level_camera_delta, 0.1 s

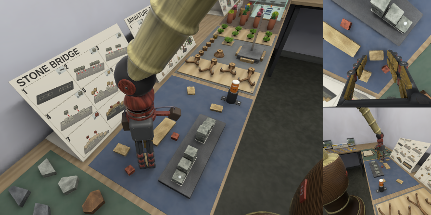R -61 496 319, -1 100 1, 7 1 -100, 59. Base. Camera 545, -3 70 72, 100 4 0

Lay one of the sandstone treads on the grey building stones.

R500509501500500500500 B500500500
